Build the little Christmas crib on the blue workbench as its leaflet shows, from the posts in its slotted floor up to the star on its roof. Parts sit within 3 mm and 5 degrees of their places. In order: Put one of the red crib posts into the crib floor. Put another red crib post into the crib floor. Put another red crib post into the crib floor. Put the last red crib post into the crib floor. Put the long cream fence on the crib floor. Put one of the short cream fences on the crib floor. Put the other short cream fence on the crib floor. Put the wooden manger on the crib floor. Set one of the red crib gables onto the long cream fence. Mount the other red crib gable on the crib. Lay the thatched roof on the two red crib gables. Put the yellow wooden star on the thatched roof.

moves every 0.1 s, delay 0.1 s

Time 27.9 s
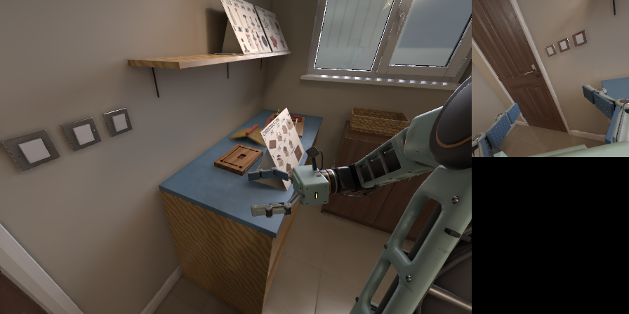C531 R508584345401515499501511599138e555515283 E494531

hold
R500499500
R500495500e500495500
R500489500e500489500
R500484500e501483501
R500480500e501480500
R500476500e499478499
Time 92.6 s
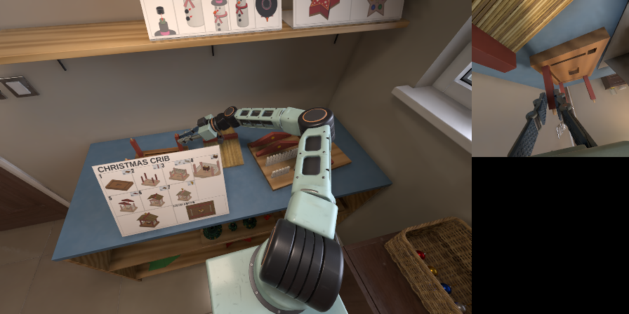C551 R436665408413550505497504400018e556594351 E486551

hold
R500501500500500500513
hold
hold
hold
hold
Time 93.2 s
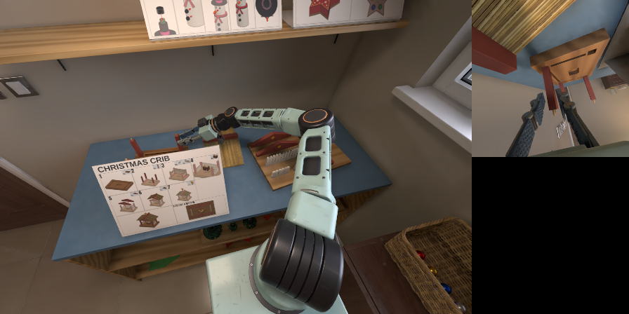C551 R436665408413550505497504400031e556594351 E486551

hold
R507496499
R520490498
R535488498499503498503
R547493497497507496500
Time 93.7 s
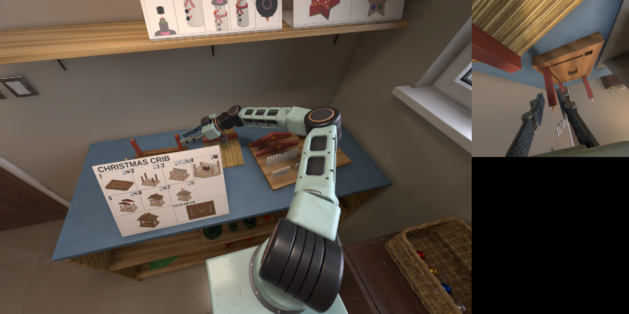C551 R444662407414551506495504400033e563590348 E486551

R556497497495510495500
R562500497495511494500
R563500497495511494500
R565500496494512493500
R564500496494512493500
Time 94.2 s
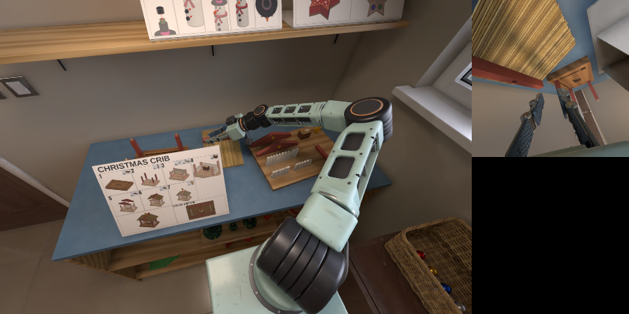C551 R477661406423561519474497404034e581574335 E486551

R565500496495512493500
R564500496495512494500
R563500496494512494500
R564500496494512493500
R564500497495511493500
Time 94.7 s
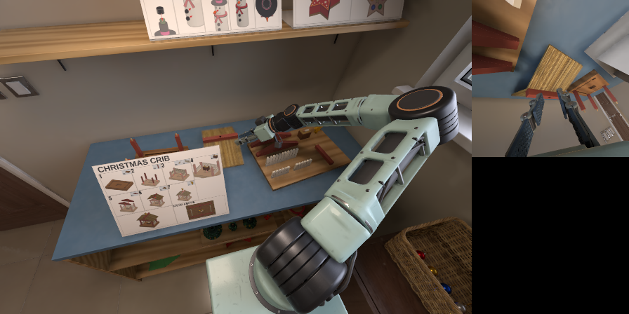C551 R512661403436571529451492413034e590559320 E486551

R565500497495512493500
R565500497494512493500
R564500497495512493500
R565501497495512493500
R564503496495512494500
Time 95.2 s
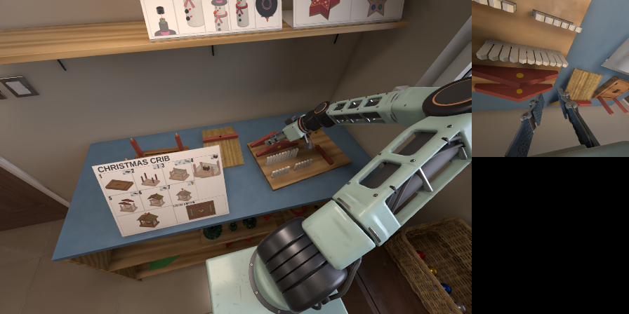C551 R547661402453581534432492427034e592549310 E486551

R565503497495513493500
R564505497495513493500
R564508498495512493500
R563512498495512493500
R563515498495512493500
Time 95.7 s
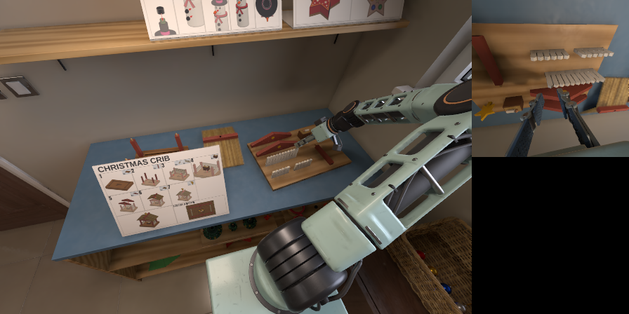C551 R582665400472589535416495446034e592546308 E486551

R559515498495512494500
R556516497495511494500
R547514498496509495500
R535511499497507496500
R521506500499504497500
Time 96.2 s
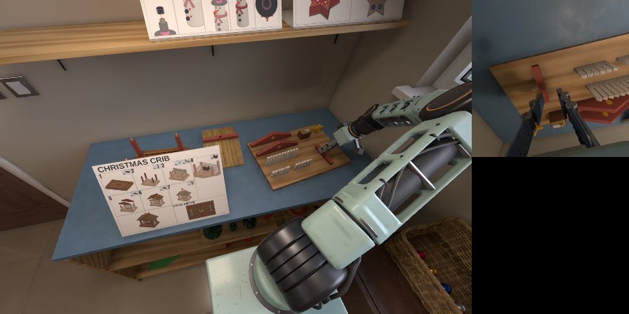C551 R609672399485594532408499462034e593553312 E486551

R509503499500502498500
hold
hold
hold
R499509502
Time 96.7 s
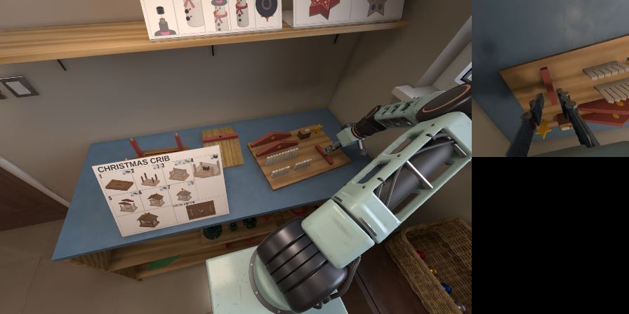C551 R612673399487594532407500463034e593553312 E486551

R498517504
R498520504
R498517503500500499500
R499513503
R499510503500500500466
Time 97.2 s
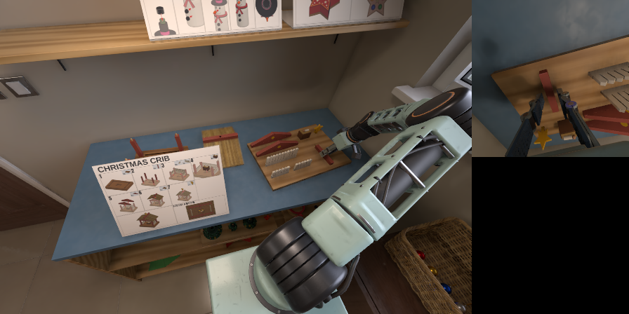C551 R611682401488594532407501463034e594559316 E486551

hold
hold
hold
hold
hold
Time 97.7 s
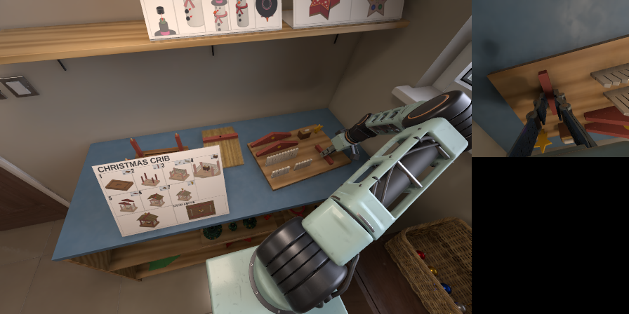C551 R611683401488594532407500463017e594560316 E486551

R500499499
R498493497500498500500
R496487493501494501500
R494483488502489502500
R492483483503484503500
R489481478504479504500
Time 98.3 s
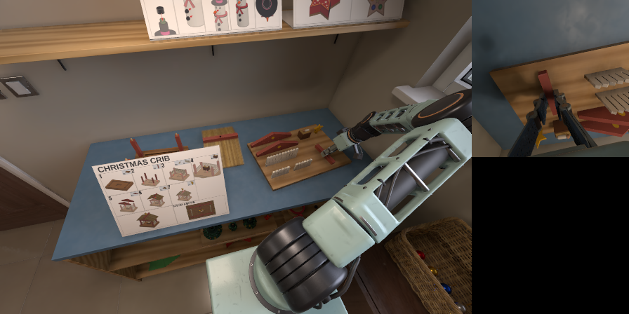C551 R609677397483593532412500452017e597556309 E486551

R486479474504475504500
R484481471504473504500
R482486470503472504500
R481493469502472503500
R480499468501471501500
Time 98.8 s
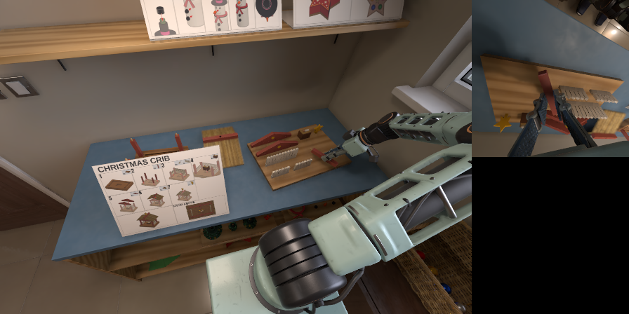C551 R600668382463589525444500417017e603555295 E486551

R478506468501471499500
R477512469500472498500
R477518470499473497500
R476522471499472495500
R476525473499474494500
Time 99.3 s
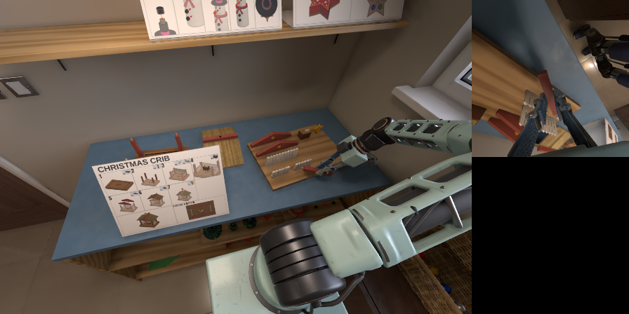C551 R588674365458591505493502400017e604556295 E486551

R478524477499477494500
R482521482499481495500
R487517488500486496500
R493514493500492498500
R497511498
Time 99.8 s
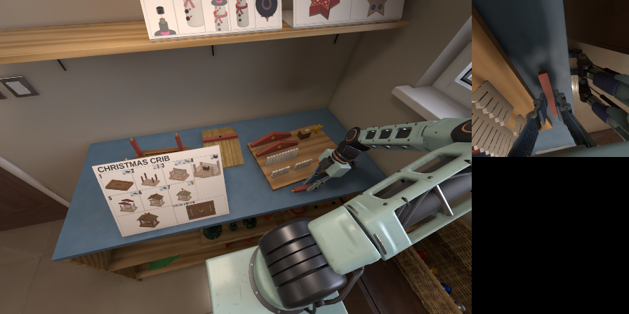C551 R579685355467594490529500404017e602557301 E486551

R500507500
hold
hold
R500500500
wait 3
R500500500500500500517
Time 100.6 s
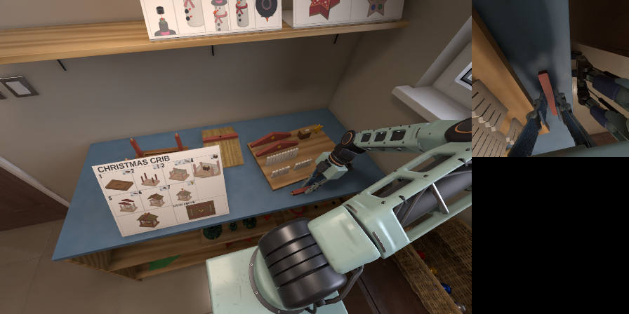C551 R578687355467594490530500405017e602558301 E486551

hold
hold
hold
R501495501
R505482502500500499500
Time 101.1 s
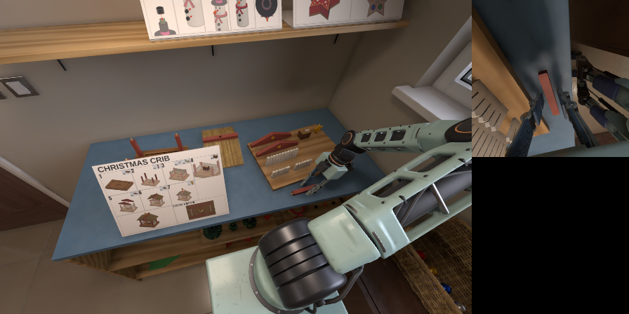C551 R578687355467594490530500405034e602557301 E486551

R505476501501500494500
R497484498504501484500
R489493497507500477500
R486496496508500476500
R487496496507500477500e436459534
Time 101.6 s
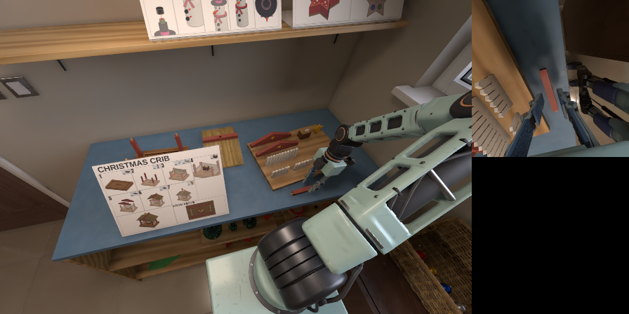C551 R577679355492600497530500405034e584535307 E486551

R489496497506500479500e437472533
R490497498505500482500e440482531
R490498498505500483500e448490527
R489497497505501481500e460498523
R488497497506501478500e469508525
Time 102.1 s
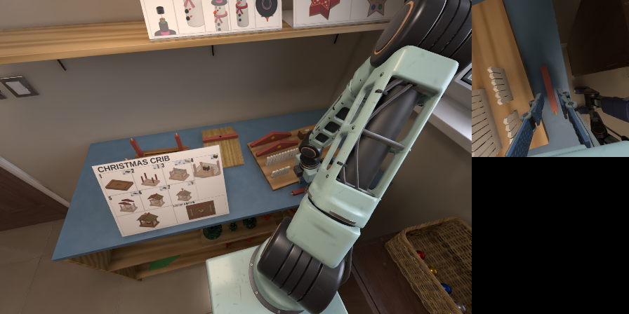C551 R571678352527596508530500405034e555526322 E486551

R487497498508500476500e471517531
R486497499508500475500e467526537
R488498498507500478500
R495504499505501484500
R501508500503501490500
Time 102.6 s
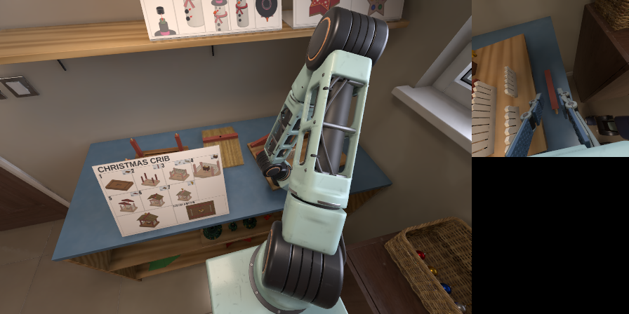C551 R565676351563575520530500405034e539539339 E486551

R502506500
hold
hold
hold
R505509501
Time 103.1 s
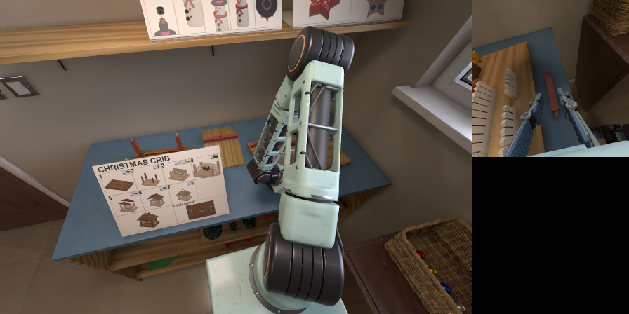C551 R565678351567571521530500404034e537542342 E486551

R510516502500499500500
R511518502
R509515502
R507511502
R505508502500500500466
